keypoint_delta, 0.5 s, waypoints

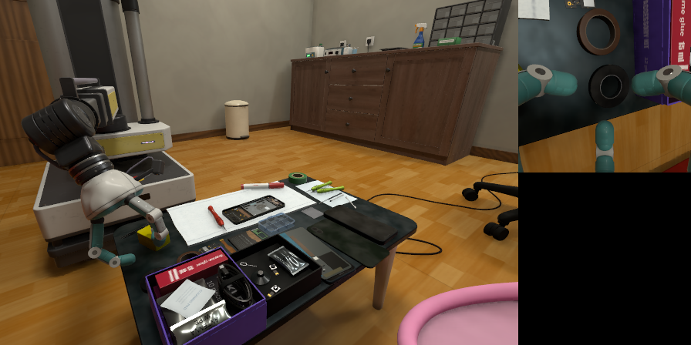R -192 278 363, 52 84 -16, 2 -20 -98, 51, tips 0 -34 135, 29 16 134, -29 17 135. Camera 599, 0 35 94, 100 0 0

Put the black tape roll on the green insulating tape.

R540515470412529500479525531t500500500i501500500m500499500
